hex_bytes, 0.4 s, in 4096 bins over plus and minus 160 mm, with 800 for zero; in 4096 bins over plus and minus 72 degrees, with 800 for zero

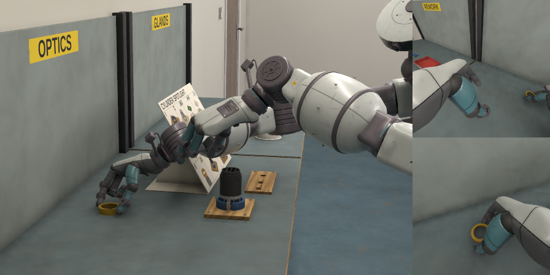R -253 578 1724, -42 81 -42, -70 1 71, 43, tips 22 15 153, 21 102 155, 8 55 93. L -18 375 1475, -34 84 42, 78 0 63, 42, tips 21 -15 153, 21 -100 155, 9 -54 93. Base. Camera 600, 0 22 97, 100 -1 0

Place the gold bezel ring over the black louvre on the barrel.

803801807800800800B8A8018617F48007837F48008007F2800800800800800800A62800800800800800800800800800800800800
